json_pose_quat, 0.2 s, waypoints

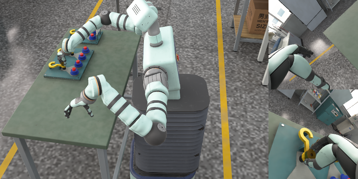R 651 -235 863, 0 0 -100, 73 -68 0, 21, tips 13 22 104, 18 56 105, 3 54 105. L 392 428 1088, 0 0 -100, -100 0 0, 81, tips 13 10 103, 18 -89 104, 3 -89 105. Base. Camera 100 1316 2022, 5 -75 -66, -100 -4 -2
{"right": {"position": [0.651, -0.235, 0.863], "rotation": [0.001, 0.917, 0.398, 0.000], "gripper": 0.021, "thumb": [0.013, 0.022, 0.104], "index": [0.018, 0.056, 0.105], "middle": [0.003, 0.054, 0.105]}, "left": {"position": [0.392, 0.428, 1.088], "rotation": [0.001, 0.707, -0.707, 0.000], "gripper": 0.081, "thumb": [0.013, 0.010, 0.103], "index": [0.018, -0.089, 0.104], "middle": [0.003, -0.089, 0.105]}, "base": [0.000, 0.000, 0.000]}

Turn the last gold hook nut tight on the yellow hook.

{"right": {"position": [0.650, -0.234, 0.860], "rotation": [0.001, 0.929, 0.370, -0.001], "gripper": 0.006, "thumb": [0.018, 0.046, 0.095], "index": [0.017, 0.039, 0.100], "middle": [0.004, 0.047, 0.102]}, "left": {"rotation": [0.001, 0.707, -0.707, -0.001]}}
